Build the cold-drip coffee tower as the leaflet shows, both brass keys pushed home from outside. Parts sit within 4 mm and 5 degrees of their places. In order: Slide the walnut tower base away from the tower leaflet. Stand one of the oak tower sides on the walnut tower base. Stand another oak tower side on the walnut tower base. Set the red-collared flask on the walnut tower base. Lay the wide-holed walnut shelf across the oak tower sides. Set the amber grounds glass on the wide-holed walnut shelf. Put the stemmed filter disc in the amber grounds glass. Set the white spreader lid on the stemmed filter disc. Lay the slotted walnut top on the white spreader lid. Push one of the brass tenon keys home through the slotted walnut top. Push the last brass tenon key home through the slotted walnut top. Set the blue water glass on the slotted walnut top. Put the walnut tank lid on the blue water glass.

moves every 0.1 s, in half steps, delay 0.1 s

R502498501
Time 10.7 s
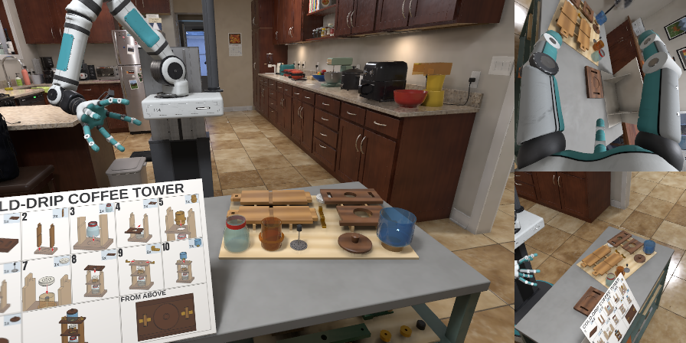C522 R385553484585535459457499410158t500410647i585472647m553573647r447573647l415472647e368442542

B501504500
B502514502
B504528503
R508498502 B505541505
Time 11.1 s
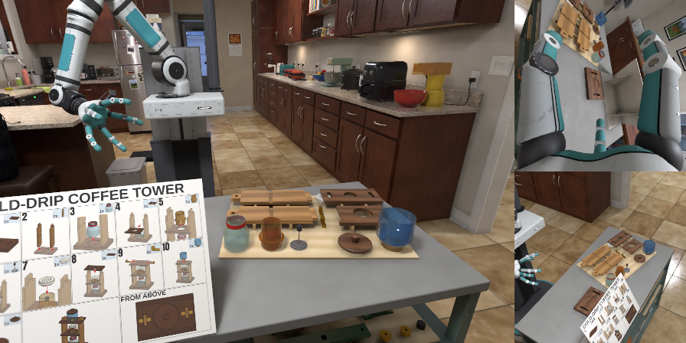C522 R388553484585535460457500410158t500410647i585472647m553573647r447573647l415472647e371442542

B507551506
B508558507
B509562507
B509562507
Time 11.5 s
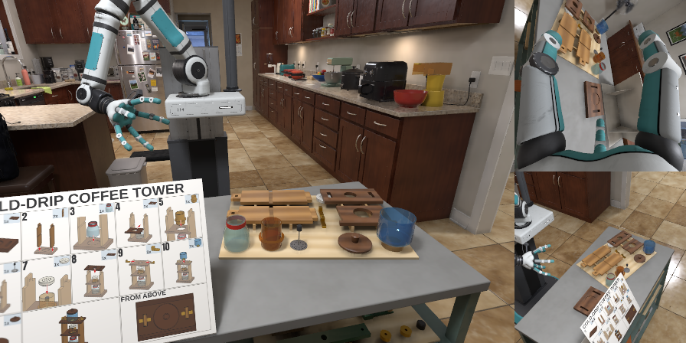C522 R414553485585535461459499409158t500410647i585472647m553573647r447573647l415472647e392442542

B508558507
B507551506
B505541505
B504529504
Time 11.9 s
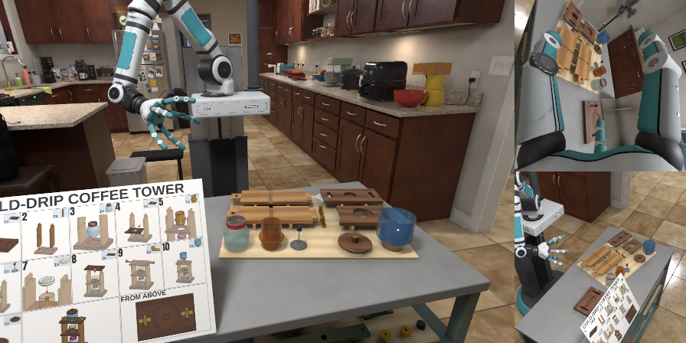C522 R440553486586535463461499408158t500410647i585472647m553573647r447573647l415472647e418442543

B502515502
hold
hold
hold
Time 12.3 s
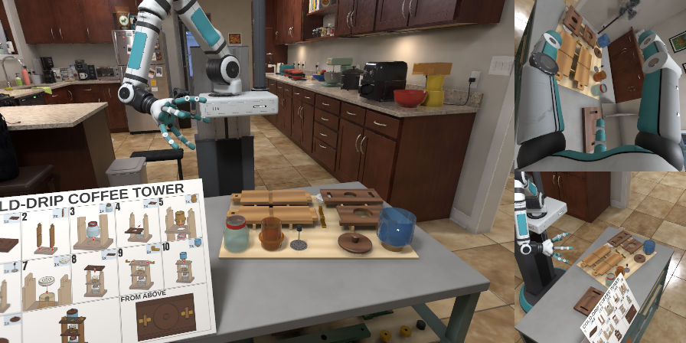C522 R445553486586535463461500408158t500410647i585472647m553573647r447573647l415472647e426442543

hold
hold
hold
hold
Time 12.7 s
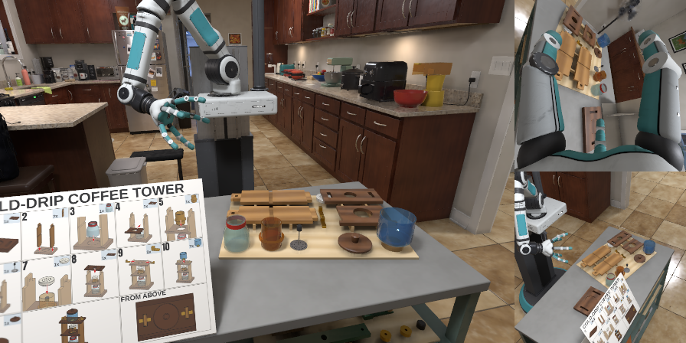C522 R445553486586535463461499408158t500410647i585472647m553573647r447573647l415472647e426442543

Rt500497499i503499499l497499499
Rt500483490i511496494l489496494
Rt500480488i512496493l488496493
Rt500481486i512496493l488496493
Rt500486488i512497492l488497492
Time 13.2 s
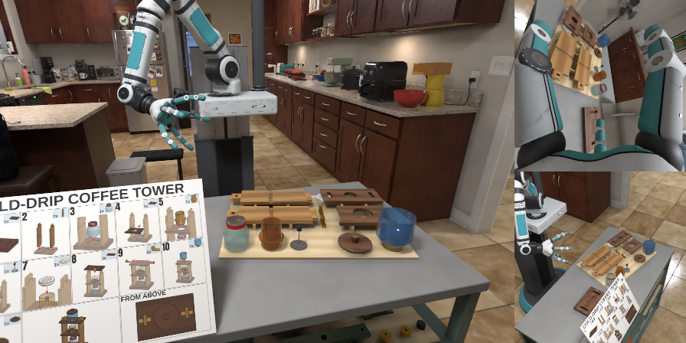C522 R445553486586535463461499408158t500396639i594469642m553573647r447573647l406469642e426442543

Ri511497492l489497492
Ri509497493l491497493
Ri507497493l493497493
Ri505498496l495498496
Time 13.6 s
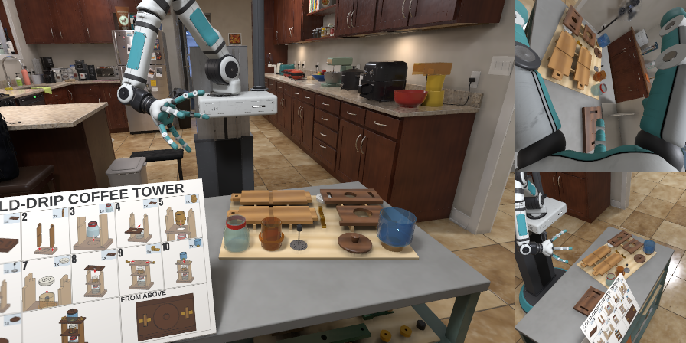C522 R445553486586535463461499408158t500382627i607465633m553573647r447573647l393465633e426442543

hold
Rl499500499
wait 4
R501498503
hold
hold
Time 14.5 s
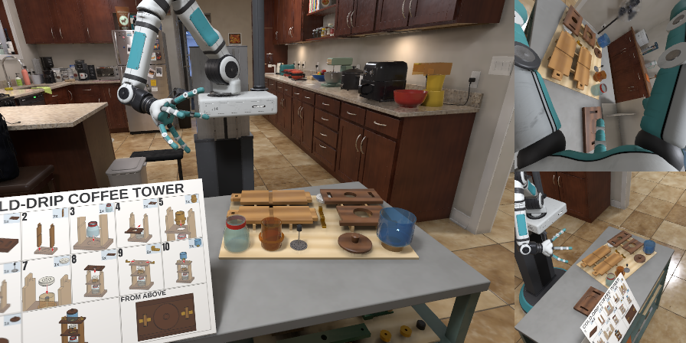C522 R445553486586535463461499408158t500382627i612463629m553573647r447573647l389464630e426442543

hold
R499504487505502511500
R498514470510502521500
R494530448518500527500
R492546430527498528500
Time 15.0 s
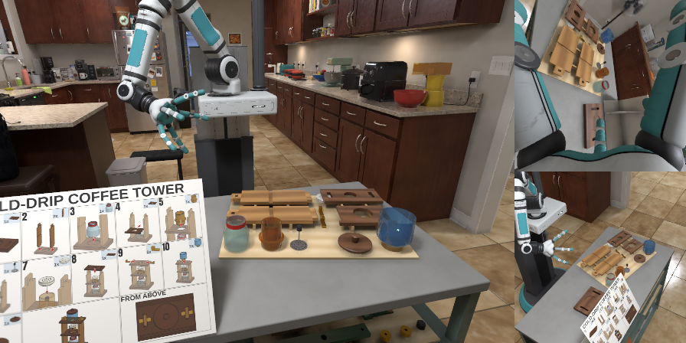C522 R445555483583542464460500408158t500382627i612463629m553573647r447573647l389464630e429441543

R489556420530494530500
R488560417526490532500
R490560418521488533500
R490560418513486535500
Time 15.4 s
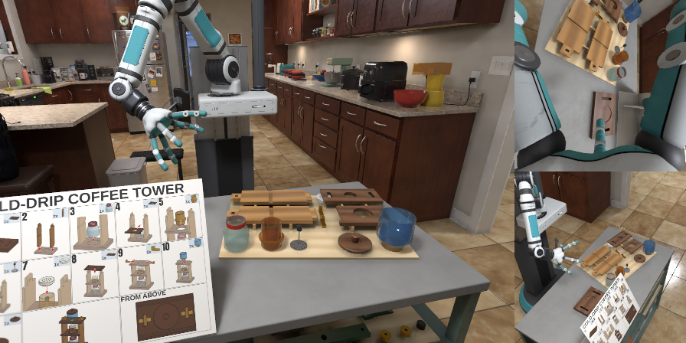C522 R442567467573565479464510407158t500382627i612463629m553573647r447573647l389464630e432446532

R490560421503482536500
R490560421496478538500
R492560422492476540500
R492560422491474542500
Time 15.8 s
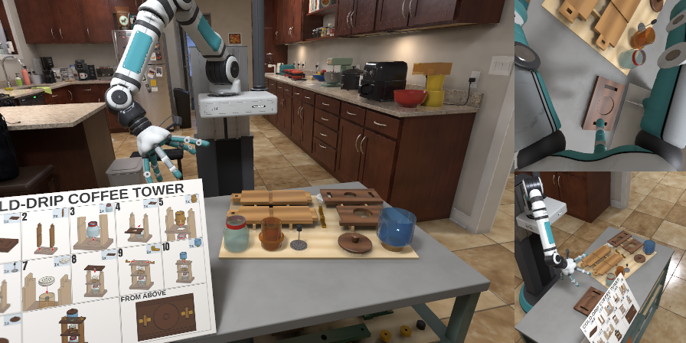C522 R440581450556583491474507404158t500382627i612463629m553573647r447573647l389464630e435455519

R493560425493470543500
R493558428494468544500
R494554433495468543500
R493550440498468542500
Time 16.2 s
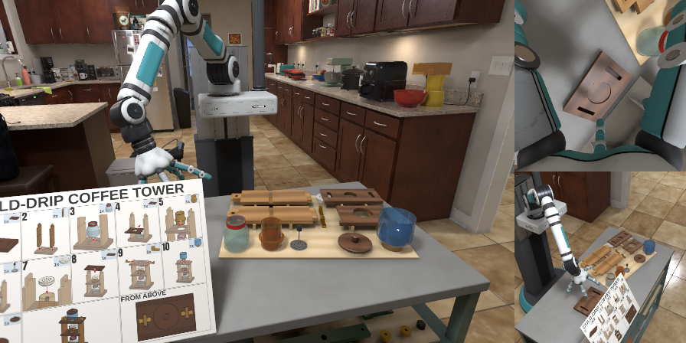C522 R437595433530595496495497400158t500382627i612463629m553573647r447573647l389464630e441466508

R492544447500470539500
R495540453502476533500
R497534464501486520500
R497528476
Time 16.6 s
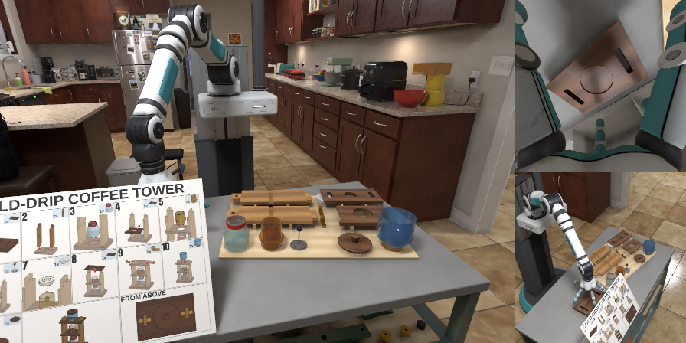C522 R436605421503600500517499402158t500382627i612463629m553573647r447573647l389464630e448479499

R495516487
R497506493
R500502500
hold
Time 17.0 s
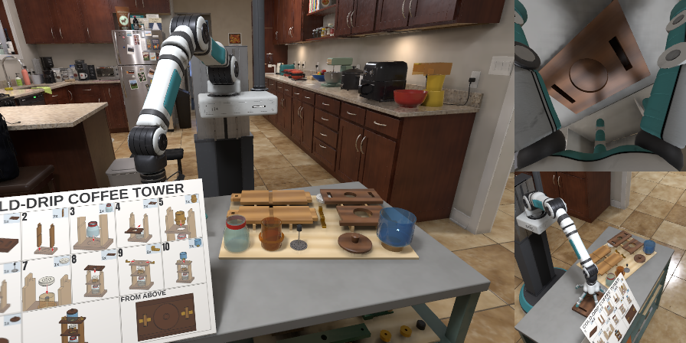C522 R435609416500600500520500402158t500382627i612463629m553573647r447573647l389464630e449485497

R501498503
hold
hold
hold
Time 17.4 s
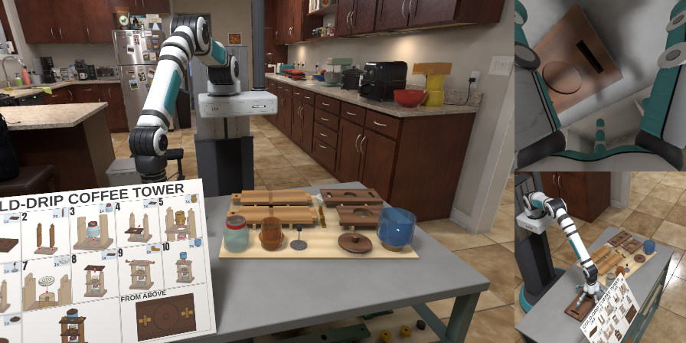C522 R435609417500600500520500402158t500382627i612463629m553573647r447573647l389464630e449485497

R477500509
R454504518
R438506524500502500500
R436510524
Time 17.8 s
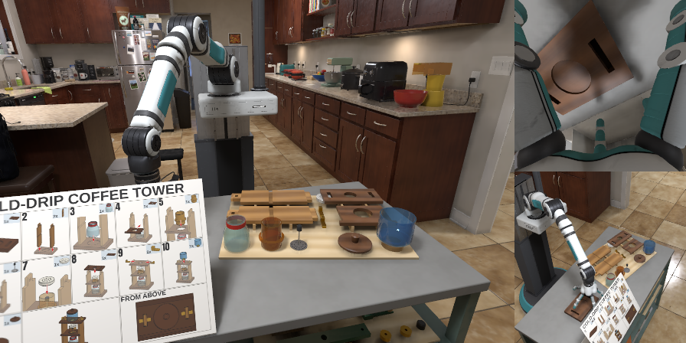C522 R429610419500600500519500402158t500382627i612463629m553573647r447573647l389464630e446485497

R448522520
R466534515
R483536508
R494532508
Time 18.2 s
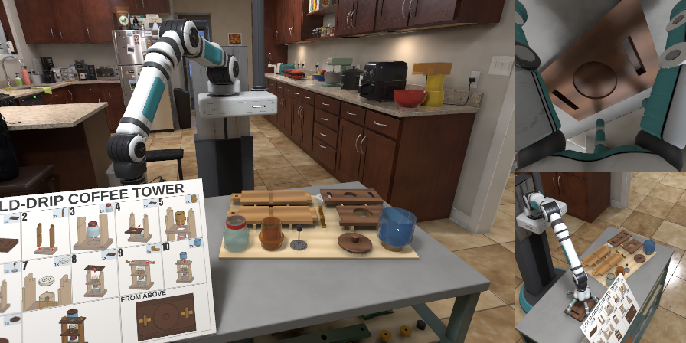C522 R419616422500600500519500402158t500382627i612463629m553573647r447573647l389464630e441487498

R497518515
R497506522
R497498527
R495498528
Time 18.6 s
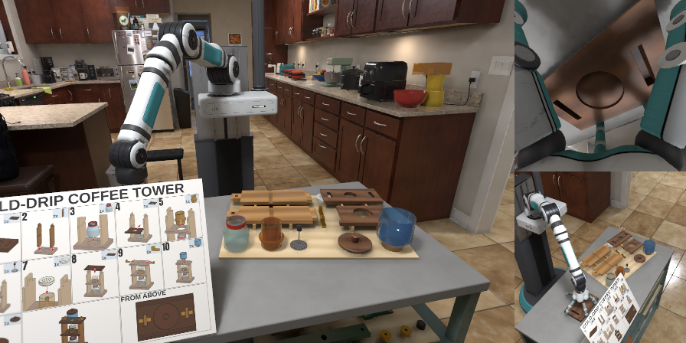C522 R418620425500600500519500402158t500382627i612463629m553574646r447574646l389464630e440489498

R495498528500502500500
R497498527
R498498518
R500496507
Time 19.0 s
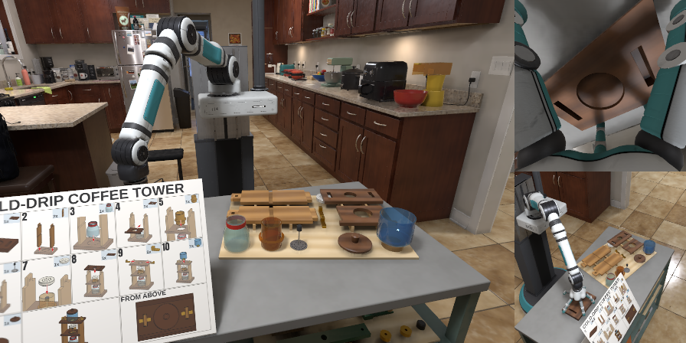C522 R417620430500600500518500402158t500382627i612463629m553575646r447575646l389464630e439485499

R501492498
R503482492r501498501
R502466494
R501454498
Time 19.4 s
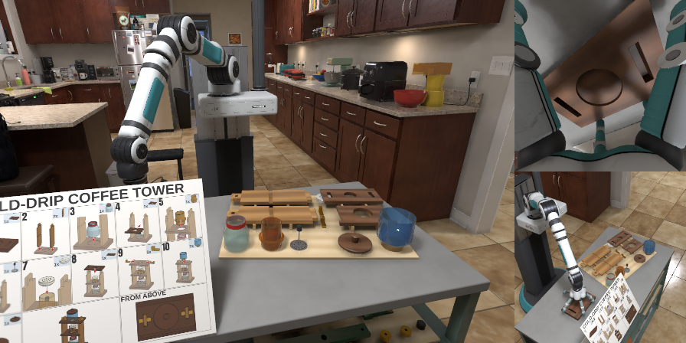C522 R417617429500600500518500402158t500382627i612463629m553573646r447573647l389464630e439484499

R502454501
R502460501
R500476500
R501490503
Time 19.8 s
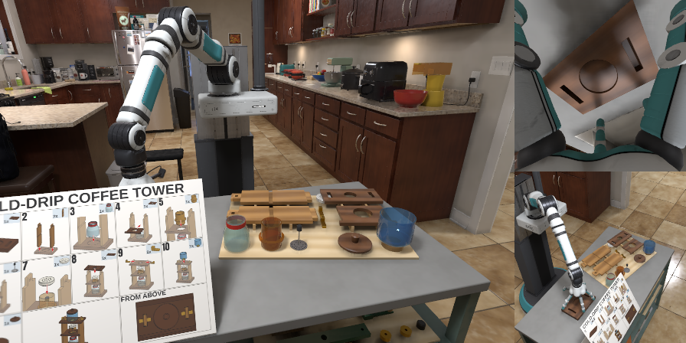C522 R418609429500600500518500402158t500382627i612463629m553573646r448573647l389464630e440478502

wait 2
Ri499500500m505507496r495506496l504501504
Ri490503508m507510494r492510494l511503508
Ri488504509m508511493r492511493l512504509
Ri488504509m507509493r493510493l513504508
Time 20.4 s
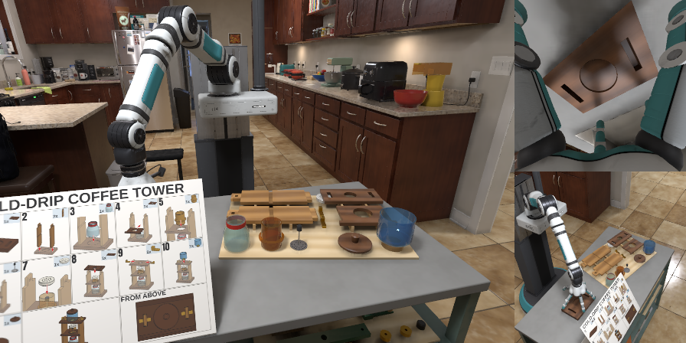C522 R418608429500600500518500402158t500382627i609464631m557579643r444578644l393465633e440478502

Ri487504508m506508493r494508493l513504507
Ri487505507m505507493r495507493l513504506
Ri487505507m505507493r495507493l513505506
Ri486505506m504506494r495506494l514505505
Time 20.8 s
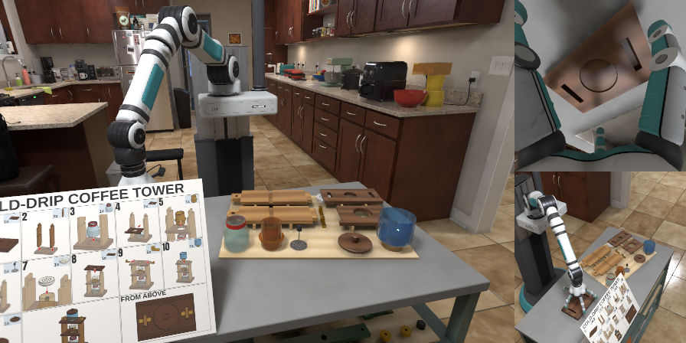C522 R418608429500600500518500402158t500382627i593470643m565589635r436589636l410470643e440478502

Ri486504505m503504496l514505504
Ri486504505l514504504
Ri486504504l514504503
Ri486505503r500501499l514505502
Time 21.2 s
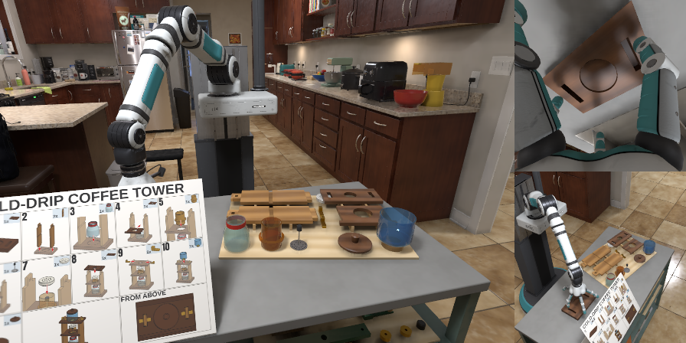C522 R418608429500600500518500402158t500382627i576475649m569595630r431594630l426476649e440478502

R501496503i486505502l514505501
R506486506494512501500i489504501l514505501
R513472509489524502500i492503500l512504500
R525458517481536504500i494502499l509503499
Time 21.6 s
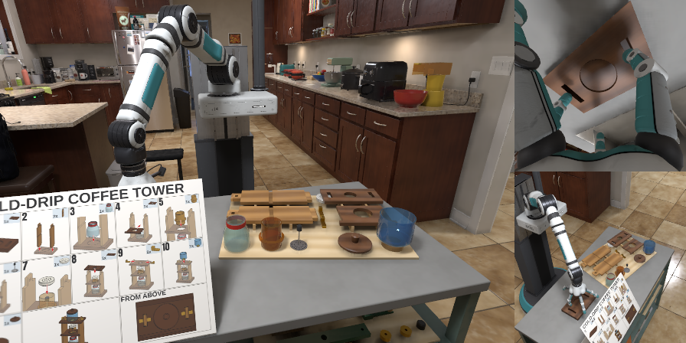C522 R418607429500600499515499401158t500382627i560481653m569595629r431595629l443482651e440476503

R537452527474544502500i495501499l506502499
R546450536471550500500i495501499l505501498
R553452540472550495500i495501499l505501498
R559456545472550491500i495502499l504501498
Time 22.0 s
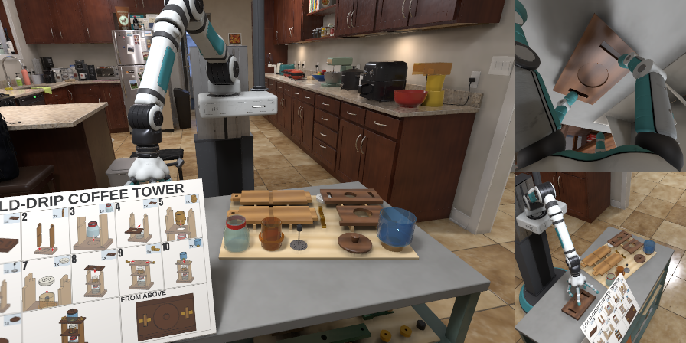C522 R425598434495598482484482403158t500382627i553483652m569595629r431595629l453485650e445461511

R563460550476550486500i496502499l504502498
R567464557482552483500i496502499
R571470562489552481500i496501498l502501499
R578478567497552476500
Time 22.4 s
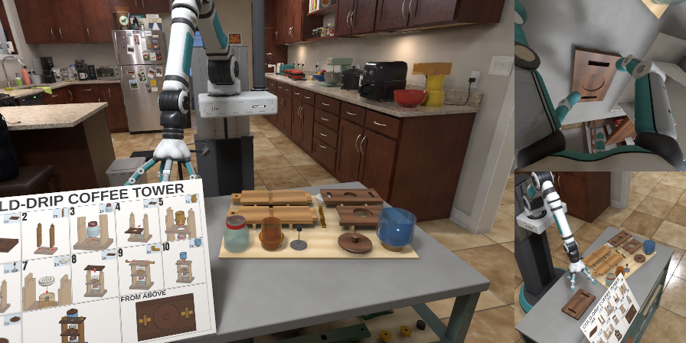C522 R438590444494594467448469421158t500382627i547485650m569595629r431595629l458487647e453447522

R578488570505552475500i497501498
R579498572513552477500i496501498
R579506572519550479500
R578518574524550482500
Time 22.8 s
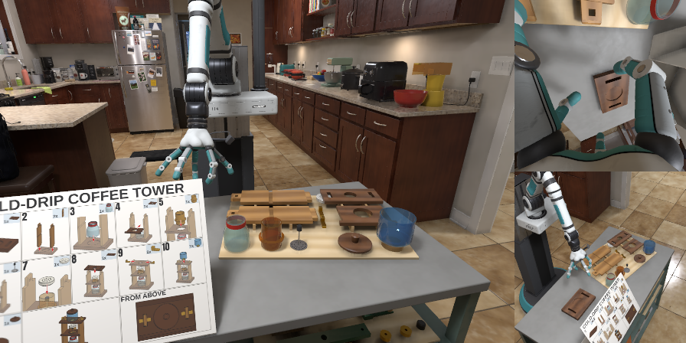C522 R455587458497596471417481447158t500382627i543486648m569595629r431595629l459487647e460440530

R572526575527550485500
R568538575528550490500
R561542567526548493500
R543540551519540496500
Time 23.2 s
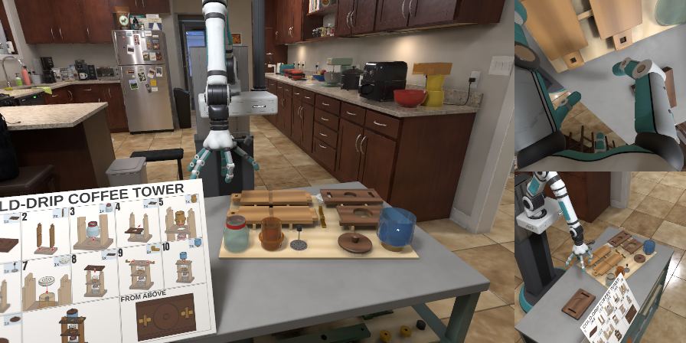C522 R471593474500599489402497479158t500382627i541486647m569595629r431595629l459487647e467441530

R523528530514530497500
R510516514507518497500
R503506507503508499500
R499502504
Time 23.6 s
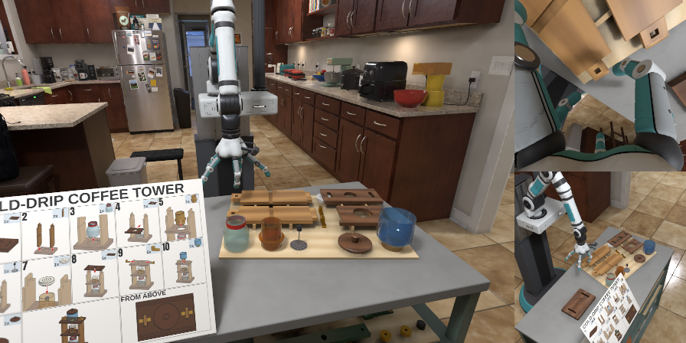C522 R478599482500600500400500502158t500382627i541486647m569595629r431595629l459487647e471444525

hold
hold
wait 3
R496498502
hold
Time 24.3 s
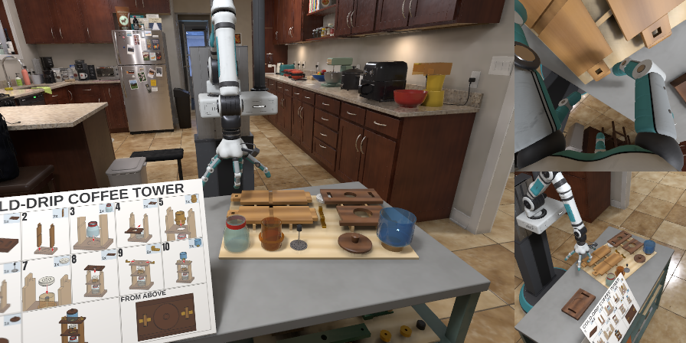C522 R478600482500600500400500503158t500382627i541486647m569595629r431595629l459487647e471445525

hold
hold
R497522501
R496544499
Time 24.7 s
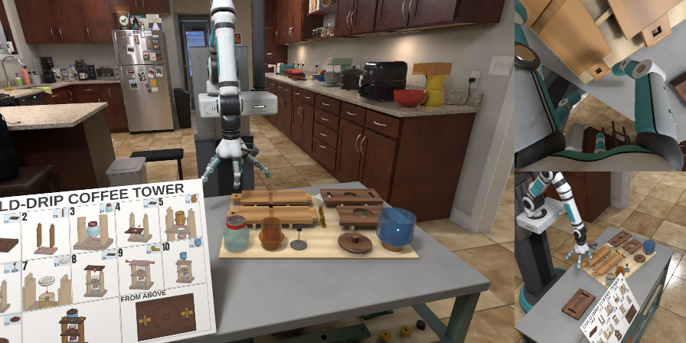C522 R477600482500600500400500503158t500382627i541486647m569595629r431595629l459487647e471445525

R496552499498500499500
R496548499
R497542501
R499536502
